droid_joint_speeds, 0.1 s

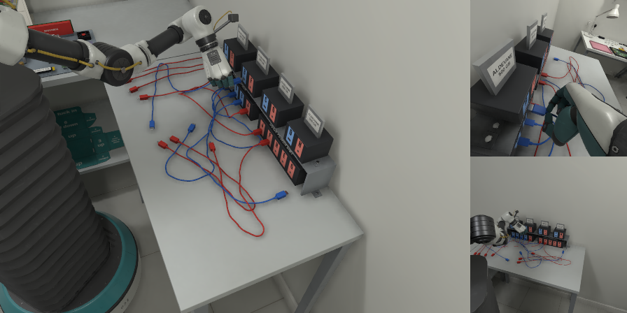R joints 44 9 47 -32 -99 134, 548 -445 111, 29 -21 -93, -71 -70 -6, 0, tips 16 37 107, 19 52 109, 6 45 63, -11 43 56, -22 42 51. Torso joints 452. Base. Camera -292 -871 825, 60 28 -75, 48 -88 6

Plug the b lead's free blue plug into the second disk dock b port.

[0.03, 0.02, -0.07, 0.01, 0.04, 0.01, 1.00, 0.000, 0.000, 0.000, 0.000, 0.000, 0.000, 0.000, 0.000, 0.000, 0.000, 0.000, 0.000, 0.000, 0.000, 0.000, 0.000, 0.000, 0.000, 0.00]
